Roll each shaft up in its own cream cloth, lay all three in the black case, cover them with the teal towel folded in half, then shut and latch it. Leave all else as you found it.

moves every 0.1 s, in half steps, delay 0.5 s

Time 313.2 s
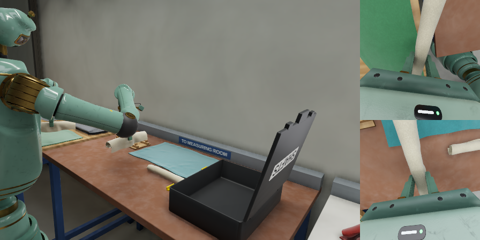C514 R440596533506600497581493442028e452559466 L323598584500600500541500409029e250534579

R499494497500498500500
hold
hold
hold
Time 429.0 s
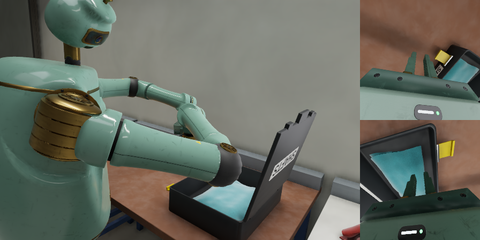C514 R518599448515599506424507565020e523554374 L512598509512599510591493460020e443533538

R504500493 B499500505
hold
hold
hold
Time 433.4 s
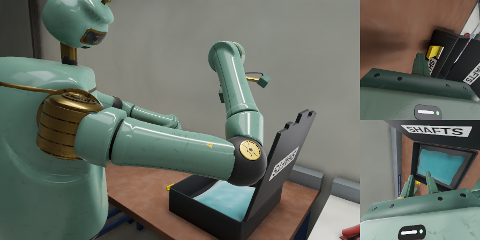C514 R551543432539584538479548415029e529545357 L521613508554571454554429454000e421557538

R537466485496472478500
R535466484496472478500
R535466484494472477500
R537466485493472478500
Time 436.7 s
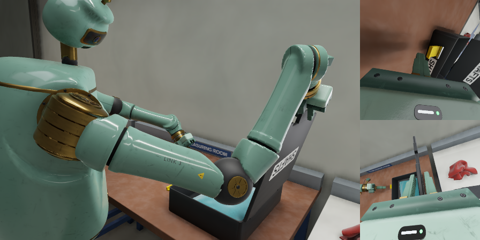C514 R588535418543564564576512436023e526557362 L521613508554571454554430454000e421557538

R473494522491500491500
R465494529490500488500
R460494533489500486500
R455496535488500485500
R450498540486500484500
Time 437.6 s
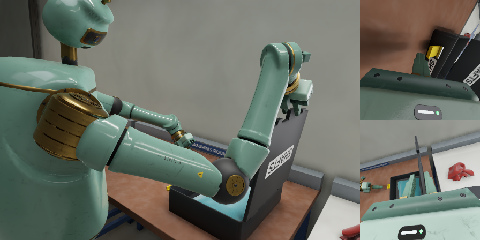C514 R580533424550564559576501435023e525559366 L521613507554571454554430454000e421557538

R439520549480500478500e486512536
R439524552481498479500e483514536
R441530548481498479500
R442536547481500479500
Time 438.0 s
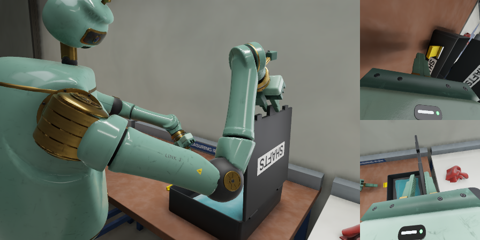C514 R569534434558563551575483436023e523561371 L521613508554571454554430454000e421557538

R446538544481500479500
R449538541483500480500
R461530532486500484500
R473522522490500488500
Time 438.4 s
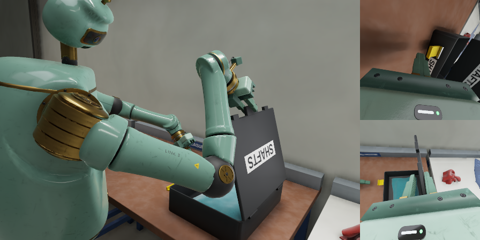C514 R556538444568559543570462440023e520563378 L521613508554571454554429454000e421557538

R487512511
hold
hold
hold
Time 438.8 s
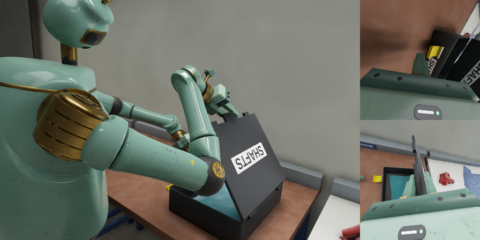C514 R545546454577553535563444446023e516567384 L521613508554571454554430454000e421557538

hold
hold
R501500498
hold
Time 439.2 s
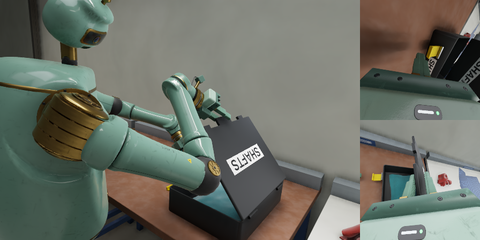C514 R542549457580550533560439449023e515567387 L521613508554571454554429454000e421557538

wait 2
R495504502498500499500
R490510506496500495500
R482518513493500492500
R476528519492500489500
R470538523490500488500
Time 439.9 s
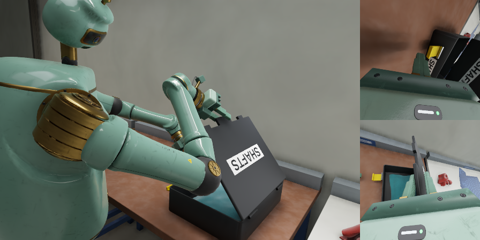C514 R542549457580551533560439449023e515567386 L521613508554571454554429454000e421557538

R467544525487500486500
R466550527486500484500
R468554526488500485500
R469558525488498485500
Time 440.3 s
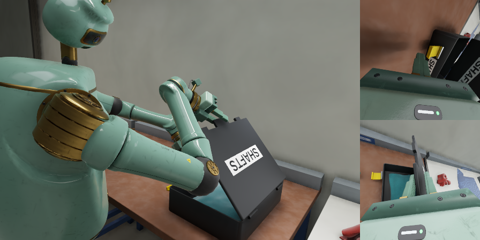C514 R539552459582549531557435451023e514568387 L521613508554571454554430454000e421557538

R470558523486498484500
R474558520485500485500
R477558518487500486500
R481552515489500487500
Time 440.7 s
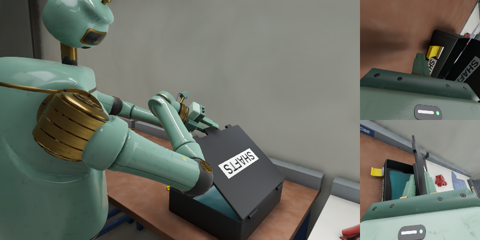C514 R533562465587542527549424457023e511570390 L521613508554571454554430454000e421557538

R484548510490500488500
R487538507491500491500
R493526505494498495500
R496512503
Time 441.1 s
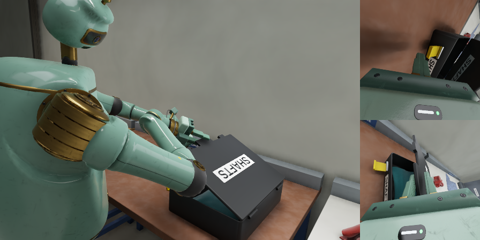C514 R527574470591534523540415465023e507573393 L521613508554571454554430454000e421557538

R498502499500500500500
hold
hold
hold
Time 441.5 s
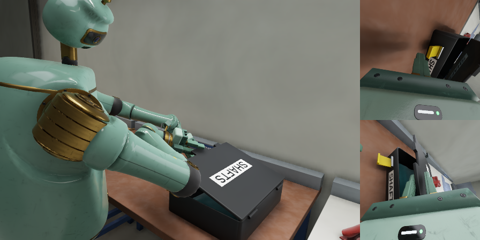C514 R524584472594528520533410472023e504575396 L521613508554571454554430454000e421557538

hold
R497504501499500497500
R497510501497500496500
R496516503496500495500
R494524503494500495500
R494530503495500493500
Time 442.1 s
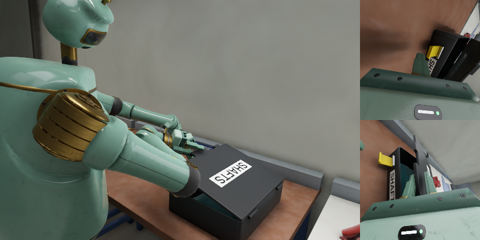C514 R524585472594528521533410472023e504575396 L521613508554571454554429454000e421557538

R494532503495500493500
R496532503493500492500
R496530503492500494500
R497528501494500495500
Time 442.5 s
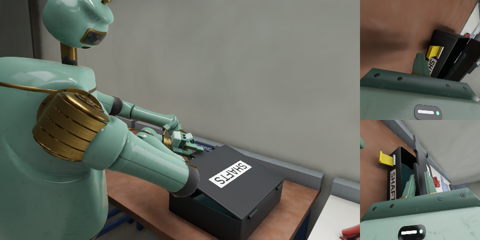C514 R523587473594526520531409474023e503575397 L521613508554571454554430454000e421557538

R496524500496498495500
R497520501496498495500
R497514501497500496500
R498510499497500496500
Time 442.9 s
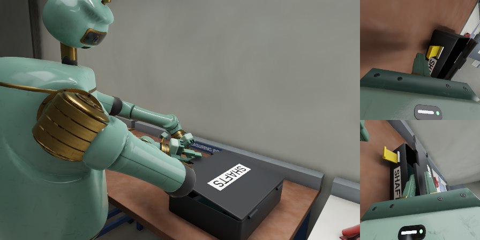C514 R522594474596521519525406478023e501576398 L521613508554571454554430454000e421557538

R498510499
R498510499498500499500
R498508499498500499500
R498506499499500497500
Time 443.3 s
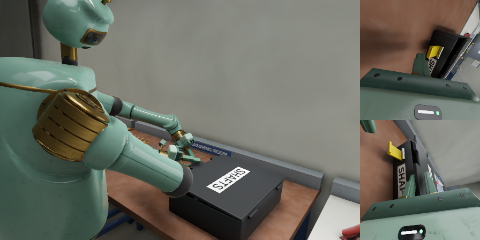C514 R522599474597518519522404482023e499577399 L521613508554571454554430454000e421557538

R500504500499500497500
R500504500
hold
R498502499
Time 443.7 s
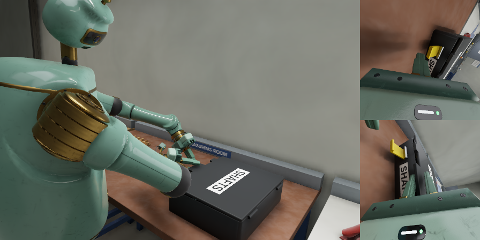C514 R522602474597517518520403483023e498578400 L521613508554571454554430454000e421557538

hold
hold
hold
L502504496
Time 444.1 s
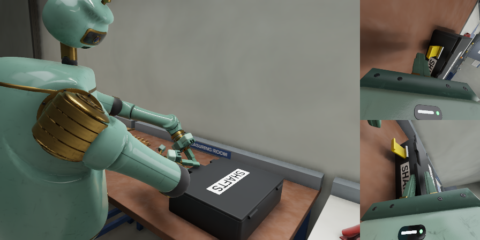C514 R522603474597515518518403484023e497578400 L521613508554571454554429454000e421557538

L504508493
L507516490
L511522488
L513526484
L513526484
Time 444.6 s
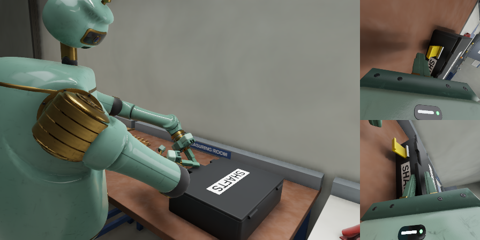C514 R521603474597516518519403484023e497578400 L521613508554571454554429454000e421557538

L514524482
L515518483
L517510484
L516504486
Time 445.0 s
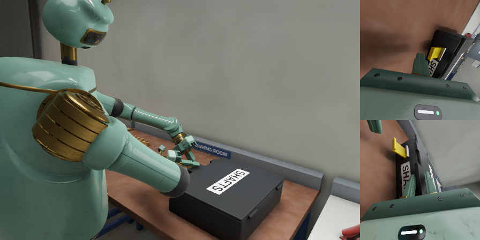C514 R521603474597516518519403484023e497578400 L523617506554571454554429454000e424559537

L516502486
L514502487
L510500489
L508500493
